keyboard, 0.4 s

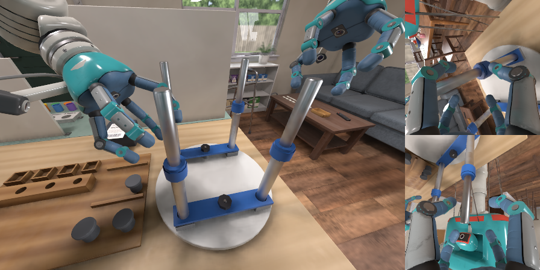R 189 47 224, -39 68 -62, 39 -49 -78, 70, tips 0 -42 123, 42 0 123, 0 42 123, -42 0 123. L -71 118 160, 68 66 -32, -72 53 -44, 70, tips 0 42 123, 42 0 123, 0 -42 123, -41 0 123. Base. Head -8 36. Camera 1171, 0 59 81, 100 0 0

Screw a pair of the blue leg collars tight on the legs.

R> a13 f60 s6 k2 e4 l1
